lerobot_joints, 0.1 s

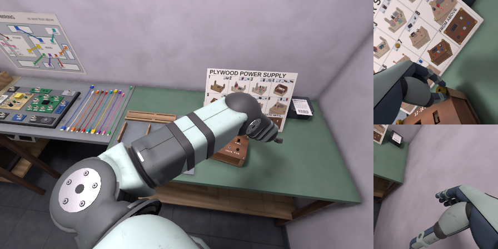R joints 166 -1 -85 100 -79 -37 -11, 331 -455 549, 0 0 -100, 100 0 0, 81, tips 13 -10 103, 18 89 104, 3 90 105, -11 90 102. L joints 99 -13 6 63 30 -7 35, 637 157 95, 0 0 -100, -84 -55 0, 1, tips 8 -29 105, 20 -47 106, 5 -38 59, -9 -35 51. Torso joints 839. Base. Head 43 52. Camera 109 49 765, 45 42 -79, 69 -73 0
{"right_j1.pos": 165.6, "right_j2.pos": -1.4, "right_j3.pos": -85.4, "right_j4.pos": 100.3, "right_j5.pos": -78.6, "right_j6.pos": -37.1, "right_j7.pos": -11.0, "right_grip.pos": 100, "right_thumb_x.pos": 12.5, "right_thumb_y.pos": -10.3, "right_thumb_z.pos": 103.3, "right_index_x.pos": 17.8, "right_index_y.pos": 89.0, "right_index_z.pos": 104.3, "right_middle_x.pos": 3.3, "right_middle_y.pos": 89.6, "right_middle_z.pos": 105.3, "right_ring_x.pos": -10.5, "right_ring_y.pos": 89.9, "right_ring_z.pos": 102.2, "left_j1.pos": 99.1, "left_j2.pos": -13.4, "left_j3.pos": 5.9, "left_j4.pos": 63.1, "left_j5.pos": 29.8, "left_j6.pos": -6.6, "left_j7.pos": 35.0, "left_grip.pos": 1, "left_thumb_x.pos": 7.9, "left_thumb_y.pos": -28.9, "left_thumb_z.pos": 105.0, "left_index_x.pos": 20.3, "left_index_y.pos": -46.7, "left_index_z.pos": 105.7, "left_middle_x.pos": 5.1, "left_middle_y.pos": -38.0, "left_middle_z.pos": 58.9, "left_ring_x.pos": -8.6, "left_ring_y.pos": -35.0, "left_ring_z.pos": 51.4, "t1.pos": 838.6, "forward.pos": 0.0, "left.pos": 0.0, "turn_left.pos": 0.0, "pan.pos": 43.3, "tilt.pos": 51.9}

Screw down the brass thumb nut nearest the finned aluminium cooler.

{"right_j1.pos": 165.5, "right_j2.pos": -1.5, "right_j3.pos": -85.3, "right_j4.pos": 100.3, "right_j5.pos": -78.6, "right_j6.pos": -37.1, "right_j7.pos": -10.9, "right_grip.pos": 100, "right_thumb_x.pos": 12.5, "right_thumb_y.pos": -10.3, "right_thumb_z.pos": 103.3, "right_index_x.pos": 17.8, "right_index_y.pos": 89.0, "right_index_z.pos": 104.3, "right_middle_x.pos": 3.3, "right_middle_y.pos": 89.6, "right_middle_z.pos": 105.3, "right_ring_x.pos": -10.6, "right_ring_y.pos": 89.9, "right_ring_z.pos": 102.2, "left_j1.pos": 99.0, "left_j2.pos": -13.3, "left_j3.pos": 5.8, "left_j4.pos": 62.9, "left_j5.pos": 29.7, "left_j6.pos": -6.6, "left_j7.pos": 34.9, "left_grip.pos": 0, "left_thumb_x.pos": 2.4, "left_thumb_y.pos": -29.9, "left_thumb_z.pos": 105.0, "left_index_x.pos": 24.7, "left_index_y.pos": -47.8, "left_index_z.pos": 105.7, "left_middle_x.pos": 5.1, "left_middle_y.pos": -38.0, "left_middle_z.pos": 59.0, "left_ring_x.pos": -8.6, "left_ring_y.pos": -34.9, "left_ring_z.pos": 50.8, "t1.pos": 838.5, "forward.pos": 0.0, "left.pos": 0.0, "turn_left.pos": 0.0, "pan.pos": 43.3, "tilt.pos": 51.9}
